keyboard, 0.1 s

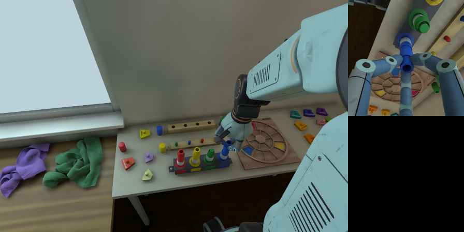R 197 517 337, 1 100 3, -15 -3 99, 15, tips 0 -14 146, 14 8 146, -14 8 146. Base. Camera 661, 0 74 67, 100 0 0

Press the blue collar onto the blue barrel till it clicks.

> f2 x15
